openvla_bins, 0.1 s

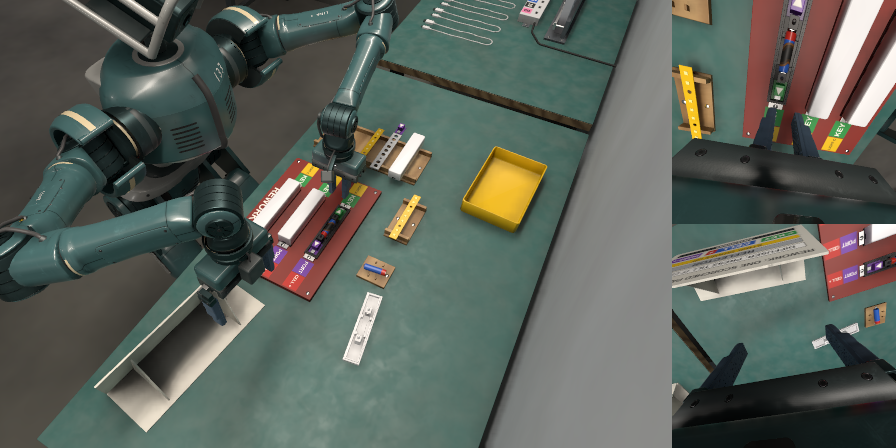R -149 107 787, 1 61 79, 56 -66 50, 110. L 7 -79 1124, 0 60 80, -87 -39 30, 23. Base. Camera 1682, -1 -61 -79

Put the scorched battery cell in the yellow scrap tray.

128 128 128 128 128 128 255 121 142 119 128 128 128 54 128 128 128
